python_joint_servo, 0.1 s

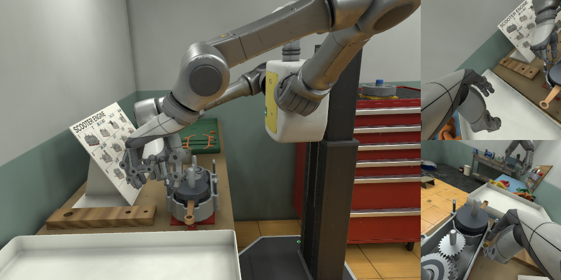R joints 75 -1 -57 79 81 -68 1, 487 316 867, -25 0 -97, 0 100 0, 8, tips 16 34 134, 17 68 136, 7 48 69, -11 45 63. L joints 28 129 -43 112 136 -34 -24, 459 599 1002, 0 1 -100, -97 25 0, 58, tips 13 -14 134, 26 -88 135, 7 -88 135, -11 -44 71. Torso joints 613. Base. Camera 347 1118 1243, 1 -96 -30, -100 0 -4
right.servo_j([1.313, -0.021, -0.997, 1.384, 1.412, -1.190, 0.015])
right.gripper.move(0.008)
right.move_thumb(0.016, 0.034, 0.134)
right.move_index(0.017, 0.068, 0.136)
right.move_middle(0.007, 0.048, 0.069)
right.move_ring(-0.011, 0.045, 0.063)
left.servo_j([0.486, 2.250, -0.754, 1.953, 2.375, -0.601, -0.411])
left.gripper.move(0.058)
left.move_thumb(0.013, -0.014, 0.134)
left.move_index(0.026, -0.088, 0.135)
left.move_middle(0.007, -0.088, 0.135)
left.move_ring(-0.011, -0.044, 0.071)
torso.move(0.613)
base.move(0.000, 0.000, 0.000)

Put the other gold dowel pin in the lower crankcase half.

right.servo_j([1.352, 0.000, -0.967, 1.420, 1.421, -1.224, 0.070])
right.gripper.move(0.011)
right.move_thumb(0.015, 0.031, 0.134)
right.move_index(0.017, 0.070, 0.136)
right.move_middle(0.007, 0.046, 0.075)
right.move_ring(-0.010, 0.044, 0.069)
left.servo_j([0.486, 2.250, -0.754, 1.954, 2.375, -0.600, -0.410])
left.gripper.move(0.059)
left.move_thumb(0.013, -0.013, 0.133)
left.move_middle(0.007, -0.089, 0.135)
